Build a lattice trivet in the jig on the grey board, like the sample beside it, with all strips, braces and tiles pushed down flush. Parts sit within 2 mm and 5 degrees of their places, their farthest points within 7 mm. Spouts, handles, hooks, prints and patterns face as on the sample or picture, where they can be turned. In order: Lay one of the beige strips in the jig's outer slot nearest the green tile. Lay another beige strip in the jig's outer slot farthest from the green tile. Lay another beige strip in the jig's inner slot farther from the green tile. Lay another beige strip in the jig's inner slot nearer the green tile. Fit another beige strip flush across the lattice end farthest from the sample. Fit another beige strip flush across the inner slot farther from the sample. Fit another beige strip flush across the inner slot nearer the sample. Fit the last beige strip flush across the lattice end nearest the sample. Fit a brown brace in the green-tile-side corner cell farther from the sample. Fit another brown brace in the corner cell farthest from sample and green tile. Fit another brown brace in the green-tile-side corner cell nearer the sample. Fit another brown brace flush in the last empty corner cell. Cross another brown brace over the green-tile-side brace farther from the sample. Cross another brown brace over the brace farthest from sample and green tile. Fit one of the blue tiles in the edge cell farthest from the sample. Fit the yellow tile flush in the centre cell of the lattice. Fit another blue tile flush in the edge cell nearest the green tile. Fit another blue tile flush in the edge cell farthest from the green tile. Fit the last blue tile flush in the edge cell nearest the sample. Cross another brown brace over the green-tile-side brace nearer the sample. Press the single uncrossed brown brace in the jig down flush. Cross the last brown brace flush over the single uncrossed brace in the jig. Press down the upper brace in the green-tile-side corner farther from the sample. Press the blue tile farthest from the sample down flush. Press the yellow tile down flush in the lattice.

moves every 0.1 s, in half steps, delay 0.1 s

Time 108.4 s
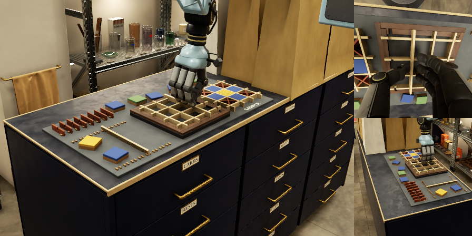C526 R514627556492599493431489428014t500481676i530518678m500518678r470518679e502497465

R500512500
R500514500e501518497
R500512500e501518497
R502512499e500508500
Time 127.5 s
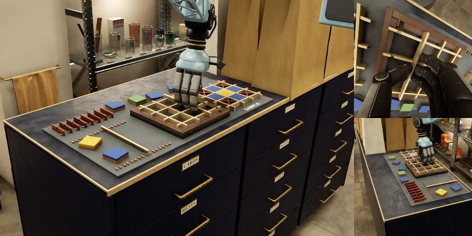C526 R514631557492598483460481410002t500488675i530522681m500512679r470504675e504516464

Rt500520491i500473489m500488495r500496498e520582465
R496504497
hold
Ri500471488r500498499
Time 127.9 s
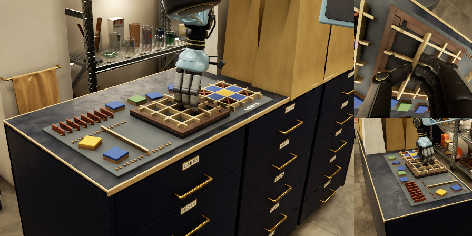C526 R514631557492598483463481409002t500487675i530523682m500512679r470503675e507525460

Rt500515493i500481493m500491496r500499499
R496502497502502499500t500505498i500492498m500497499r500499500
R496502497504514498500t500499500i500500501m500501500r500501500
R498502496505522497500i500501500e501498484
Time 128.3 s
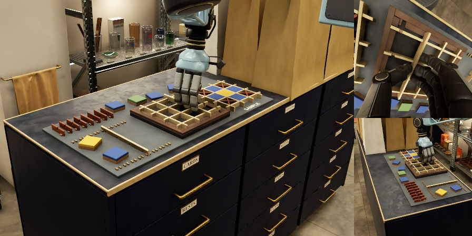C526 R514631557492598484460482410003t500487675i530523682m500513679r470503675e507525460

R499500498507524496500t500499500i500502500m500501500r500501500
R500500500507526496500i500503500m500501500
R500498500506528495500t500497500i500504500m500503500r500502500
R501498502506528495500m500504500r500502499e501494484
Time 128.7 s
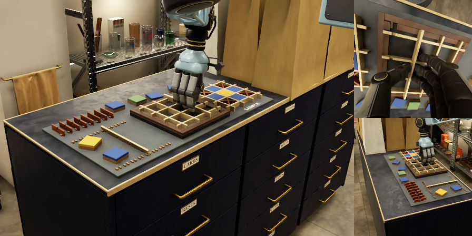C526 R514631556493599490442488420007t500484675i530525682m500514679r470508676e506523455

R500498500507528496500t500497500m500503500
R501500497516518505500t500499500r500499498
R503498496524508512500t500501500r500497498
R504500495527502518500r500496498e509494444
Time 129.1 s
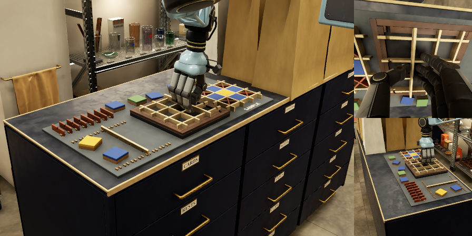C526 R514631556489599501432494427012t500482675i530527682m500517679r470511676e507522447

R504500498524500517500r500495498e504480460
R502504499514500511500r500495498
R503506501
R503508501i500499500
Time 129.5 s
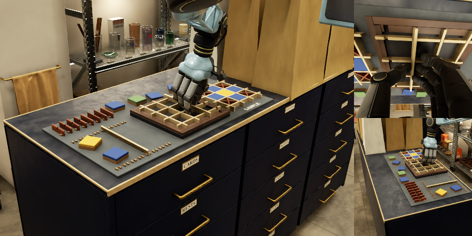C526 R514630556481597512432496427011t500483675i530528682m500517679r470508674e508520442

Rr500497499
Ri500499500
R500508500502500499500
hold
Ri500499500
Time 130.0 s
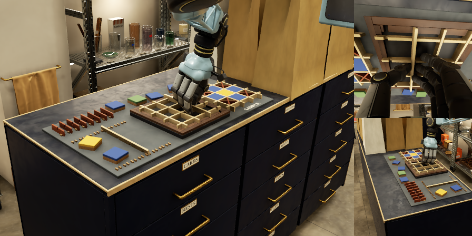C526 R514631556481597512432496427011t500483675i530527681m500517679r470507674e508520442

R503506501t500499500i500501500m500501500r500498500
R500500500499500498500t500494500i500499498m500505499r500509502
R499496498498500496500t500492500i500499497m500507499r500514503
R496494497489500492500t500492501i500497497r500517504
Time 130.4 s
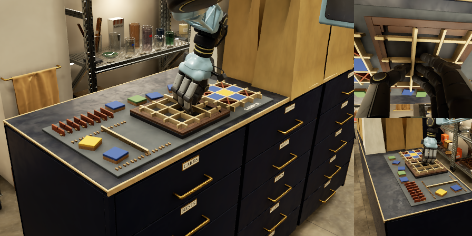C526 R514630556482598512432496427018t500479675i530526679m500521678r470514676e508519442

R495494498481500489500m500503500r500510502
R496496502477498489500
R499500503477498489500t500499500i500499500
R501504502481500489500
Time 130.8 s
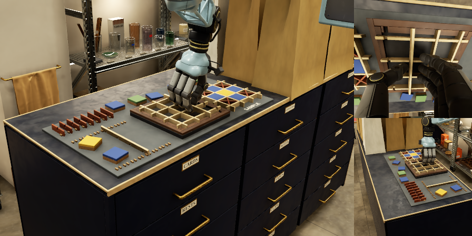C526 R514630555489599498432491427026t500475676i530524678m500524678r470524678e505515452

R499506503489500492500
R499504503495500496500
hold
hold
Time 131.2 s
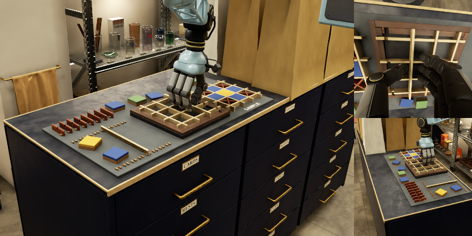C526 R514630556493599493431490428026t500475676i530524678m500524678r470524678e505515456

hold
R502500499503500496500t500504500i500497500m500497500r500497500
R501500497507500492500t500505500i500496500m500495500r500496500
R501502497511500490500t500505500i500495500r500496500
R502502499511500490500t500505500i500495500m500495500r500495500
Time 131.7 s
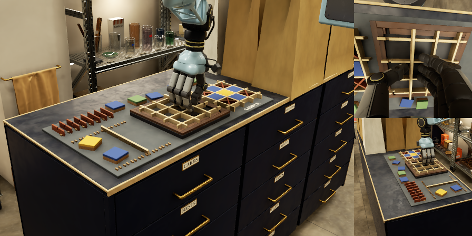C526 R514630556496600496431494428020t500478676i530521678m500521678r470521678e505516452

R501500502511500490500t500505500i500495500m500495500r500496500e509518469
R501500502508500494500t500505500i500495500m500495500r500495500
R500500500504500495500t500505500i500495500m500495500r500495500
Rt500505500i500495500m500495500r500495500
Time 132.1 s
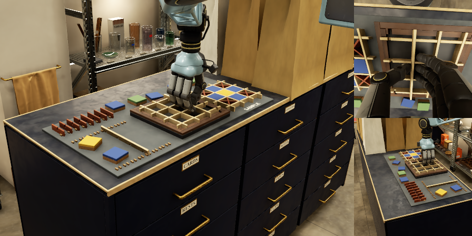C526 R514631556502600502431503428009t500483676i530515678m500515678r470516678e507518447

Rt500505500i500495500m500495500r500495500
Rt500500499i500495500m500495500r500495500
R501500502495504507500t500499500i500500499m500500499r500495500
R505500504487510514500t500506498i500498499m500497499r500498499
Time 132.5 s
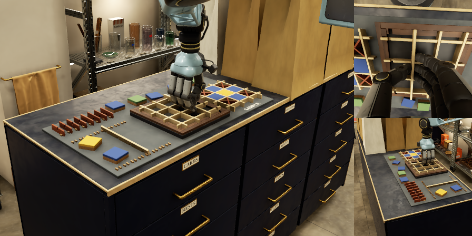C526 R514631556503600502431503428003t500485676i530512679m500512679r470512678e507518447

R506500508482512518500t500516494i500495498m500495498r500496498
R505500506484512517500t500523490i500490496m500490496r500491495e490482559
R504500503490508512500t500522489i500489495m500488495r500487494e495492538
Rt500520490i500489495m500486494r500485493
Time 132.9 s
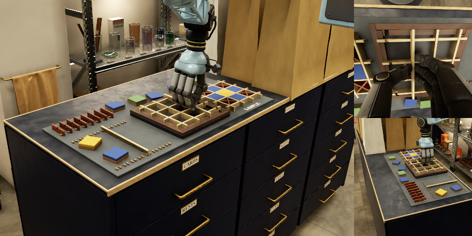C526 R514631556491599492426488434001t500488675i530510678m500512679r470514679e504514458

Rr500484493
hold
R500500500500500500500t500515493i500492497m500490496r500488495
R499500498505494493500t500505498i500497499m500496499r500496499
R496500497512486489500t500499500i500501500m500501500r500501500
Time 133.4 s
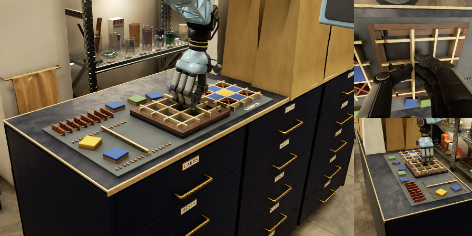C526 R515631556490599491426487434000t500488675i530510677m500512678r470514679e504514459

R496498497514488493500
R498498496514494502500t500499500m500501500r500502500
R502498499517498512500i500500499m500501500r500502500e510512457
R504498498519500520500t500498499i500502499m500503500r500504500
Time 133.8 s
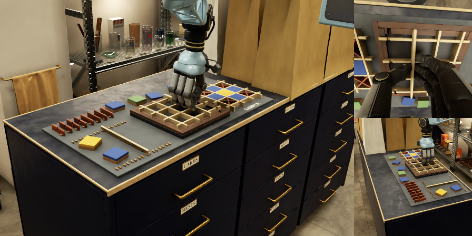C526 R514630556494600501431496428005t500486676i530512678m500513679r470515679e506516448

R503500496520500521500t500493500i500507500m500506500r500506500
R502504499519500520500t500490499i500509500m500507499
R502508499513500512500t500493500i500506500m500505499r500503499
R502508499505500506500i500502500
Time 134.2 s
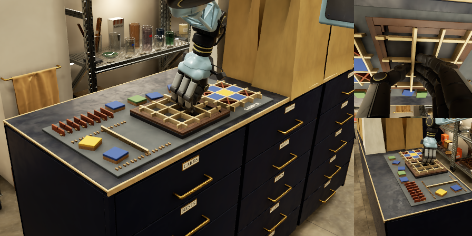C526 R514630556482597513432496427015t500481676i530518678m500518679r470520679e508519442

hold
hold
Rt500501500i500500501m500499500r500499500
R501500502t500504500i500497501m500496500r500496500
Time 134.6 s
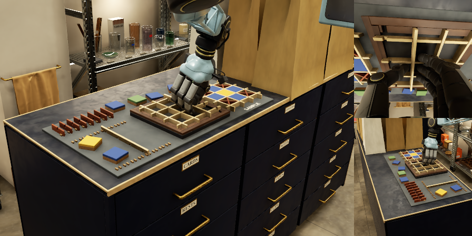C526 R514631556479597515432496427020t500477675i530520677m500521678r470521678e508520441

hold
Rt500504500i500496500m500496500r500496500
Rt500504500i500495500m500495500r500495500
Rt500504500i500495500
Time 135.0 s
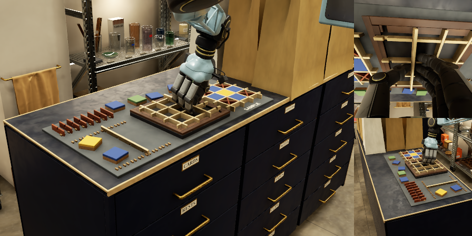C526 R514631556479597515432496427011t500482675i530517678m500516678r470516678e508520441

Rt500504500i500495500m500495500r500495500
R503502501500500500500t500504500i500495500m500495500r500495500
R504500503494500505500t500504500i500495500m500495500r500495500
R505500504487500514500t500499500i500495500m500500499r500499500
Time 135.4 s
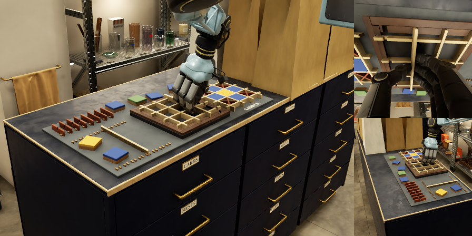C526 R514631556478597513432494427004t500485676i530512678m500512679r470511678e508519443

R505502506481500516500i500495500m500501500r500501500
R505502506483500515500t500507497i500497498m500494498r500495498e491502561
R505500504489500510500t500516493i500493496m500489496r500490496
Rt500522490i500489495m500486495r500486495
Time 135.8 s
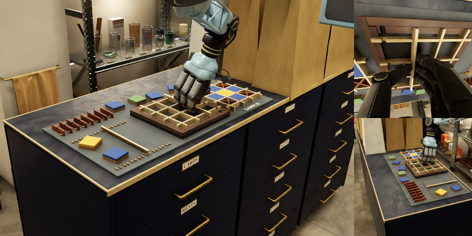C526 R515631557469595504433481428003t500486675i530510678m500512678r470512678e506518451

R501500502498500501500i500489495r500486494
Rt500519491
R501500502500500500500
R502502499505500502500m500486494e506516481
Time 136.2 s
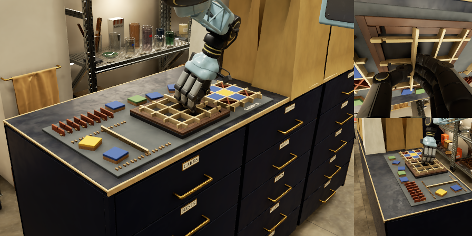C526 R515631557468595503433480428001t500488675i530510678m500512679r470511678e506519453

R501504497513498503500e513530460
R503504496520498503500e513520451
R502504495522500504500
R503504496521502510500r500491497e508500462
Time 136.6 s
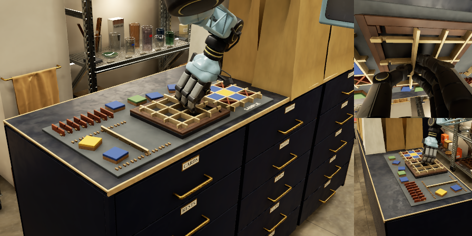C526 R515631556465593514434486426000t500488675i530510677m500511678r470506676e508522444

R504504498517500512500r500496499e505500479
hold
hold
R501508502503500501500
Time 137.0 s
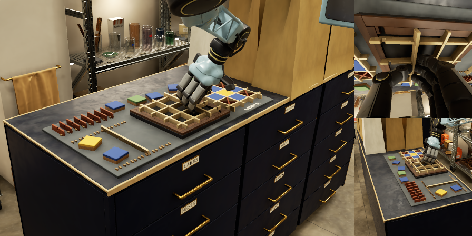C526 R515630556461590520435488425000t500488675i530509676m500511678r470506677e508521442

Ri500491497m500486493
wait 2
R498508501498500492500
R496510502495500482500e502502495
R495510503494502476500e504506487
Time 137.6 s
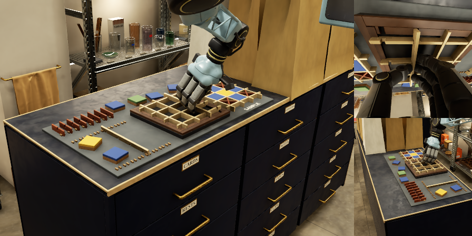C526 R515631556464591518434489426000t500488675i530510676m500511678r470506676e508520442

R496510500495502473500e508516480
R496510500494502479500e504510494
R498512501492502484500t500520490i500491497m500485494r500497501
R501512502492502488500
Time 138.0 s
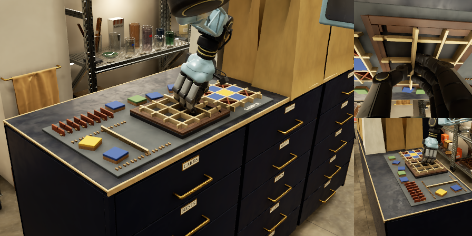C526 R514631556478596515432496427000t500487675i530510678m500511678r470506674e509521440

R501512502
Rt500519490i500490495m500488494r500493499
hold
Rt500515493i500492496m500491496r500495499
R503510501495502494500t500505498i500498499m500497499r500498500
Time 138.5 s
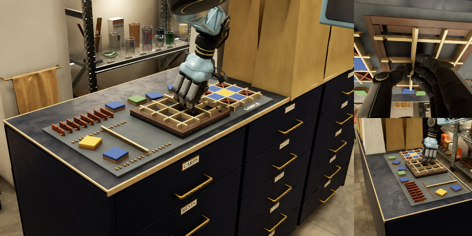C526 R514631556479597514432496427000t500487675i530510678m500511678r470506674e508520441

R503508501494502492500t500499500i500501500m500501500r500500501
R503506501491502491500r500501501
R503508501490502489500i500501500m500501500
R502510504t500499500i500501500r500502501
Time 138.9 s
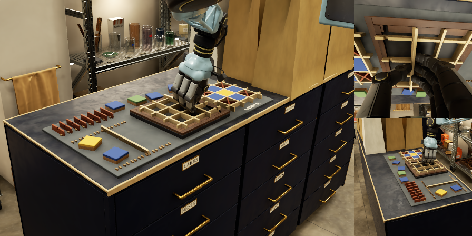C526 R514630556483598511432496427005t500485676i530512678m500513679r470506674e508519443

R503512501t500497500i500503500m500503500r500504502
R501514502t500496500i500504500m500504500r500506502
Rr500507502
R502512504t500499500i500502500
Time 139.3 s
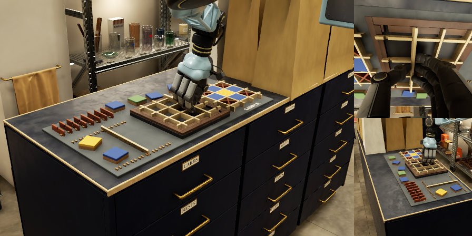C526 R514631556484598510432496427011t500482676i530515678m500516679r470508672e507519444

Rr500508504
Rr500507505
Rr500507506
R498506501t500499500i500502500m500502500r500506504
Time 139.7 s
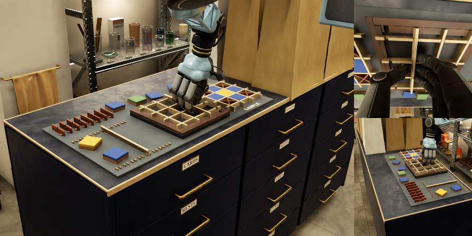C526 R514631557484598510431496427012t500482676i530516678m500517679r470513675e507519444

R498506501t500495500i500506500m500506499r500514505
R498504501t500493500i500508500m500507499r500519505
R497502499496500497500i500506500r500522505
R497498499495498496500r500521505
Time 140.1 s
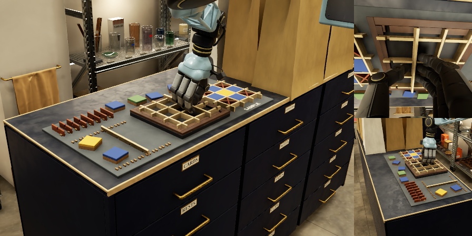C526 R515631557484598510431496428022t500477676i530521678m500522678r470519676e507519444

R496488500493498495500t500498500m500501500r500518504
R492478502490498494500r500514503
R484474513484500495500r500502500
R476476523480500497500r500490498e486476570
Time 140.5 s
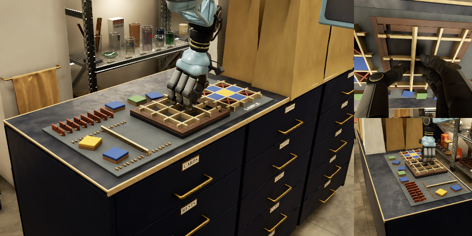C526 R513627557487599503432494427026t500475676i530523678m500524678r470538681e505514449

R457486540475498499500r500486498e486482592
R443496551473498500500r500489498e490488608
R444500553473500500500e495490617
R456502545476500501500e500492601
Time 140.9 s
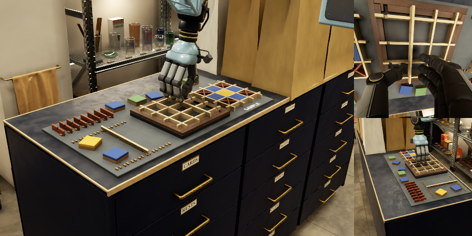C526 R504625565488599488432483429026t500474676i530523678m500524678r470525678e504512464

R473504527486500503500e502498566
R486504512495500503500e502502530
hold
hold
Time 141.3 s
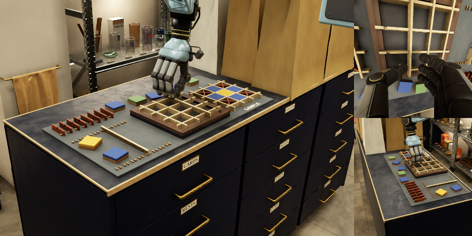C526 R499626569487597479432476430026t500474676i530523678m500524678r470524678e504511479

hold
R499508503496500502500
R498516505492502502500
R499522507493502504500
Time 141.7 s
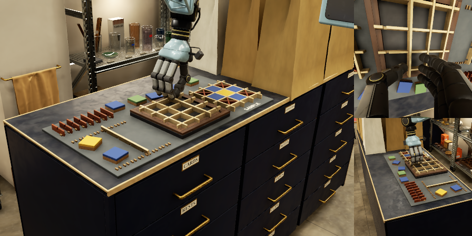C526 R499627570486596477432474431026t500474676i530523678m500524678r470524678e504511479

R500520504495500503500
R499516498
R498510496498500501500
R498506496
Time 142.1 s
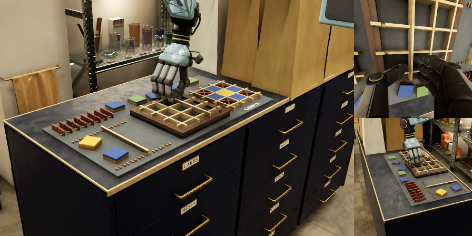C526 R498631570485595474433471432026t500475676i530523678m500524678r470524678e505513485

R497502495
R495504494e500506491
R494504492e500508491
R495504494
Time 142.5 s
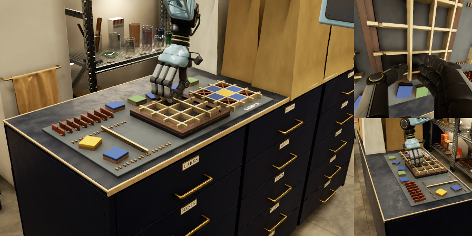C526 R498631569485595474432471432026t500475676i530523678m500524678r470524678e505514483

R494504492
hold
hold
hold
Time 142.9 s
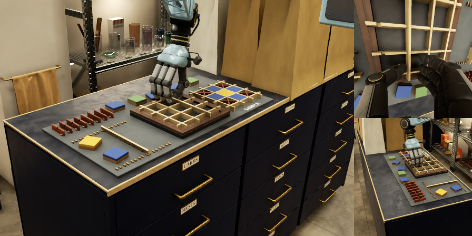C526 R497631569485596475432471432028t500473676i530523678m500524678r470524678e505513483

R495502496
R495500496
R495500494t500502500
R494500492t500503500
R493500490t500504500
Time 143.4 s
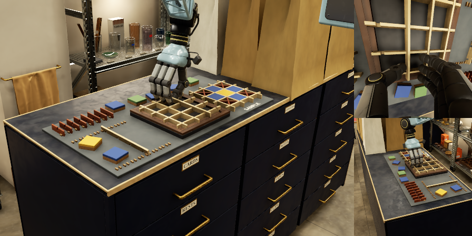C526 R497631569485596474432471432029t500471676i530523678m500524678r470524678e505513482

R493500490t500506499
R493502490
Rt500509498
Rt500510498
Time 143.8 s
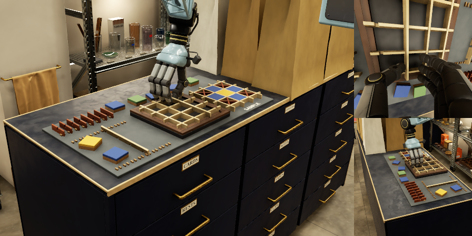C526 R497630568485596475432472432031t500469677i530523678m500524678r470524678e504513482

Rt500511497
Rt500512497
R491502491t500513497
R489500488t500514496
R486500487
R486500485t500516496
Rt500517495
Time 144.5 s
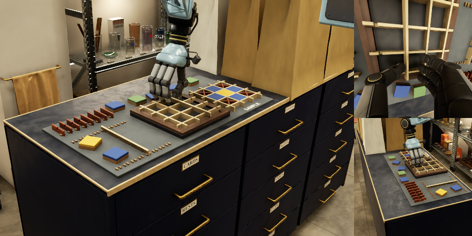C526 R496630568486596475432472432032t500469677i530523678m500524678r470524678e504512481

Rt500518495
Rt500519494
Rt500519494
Rt500519494
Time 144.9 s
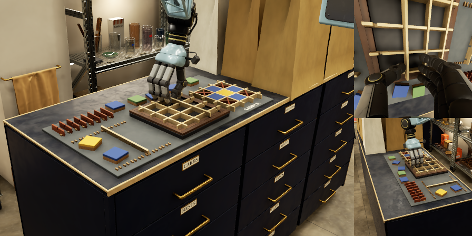C526 R496630567486596475432472432029t500471676i530523678m500524678r470524678e504512481

Rt500518494
hold
Rt500516495
hold
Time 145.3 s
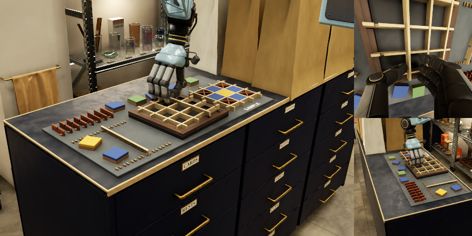C526 R496630567485596475432472432024t500476675i530523678m500524678r470524678e504512481

hold
Rt500511496
hold
Rt500508497
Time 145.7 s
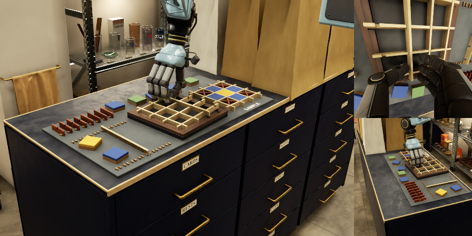C526 R495630567485596474432471432021t500479675i530523678m500524678r470524678e504512481

Rt500507498
Rt500506498
Rt500504499
Rt500503499
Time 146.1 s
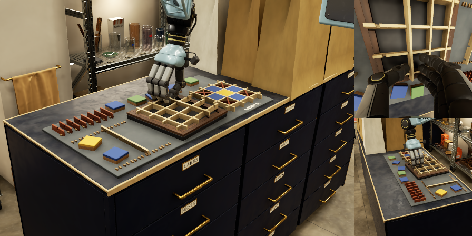C526 R495630566485595474432471432021t500480674i530523678m500524678r470524678e504512481

Rt500502500
Rt500501500
Rt500501500
R497502499t500499500
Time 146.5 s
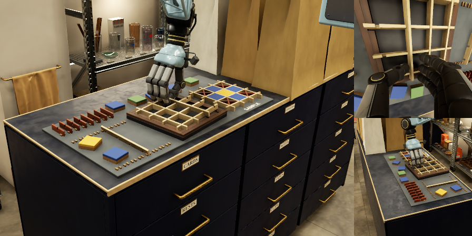C526 R495630566485595474432471432022t500479675i530523678m500524678r470524678e504512481

R498504501
R498506501t500498500
R499506503
R502506504t500498500
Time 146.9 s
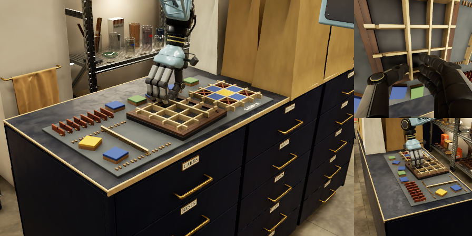C526 R494631566485595474433471432023t500477675i530523678m500524678r470524678e504512481

R505504504t500498501
R506502504t500497501
R507498505t500495502e501504502
R506496508e501504502
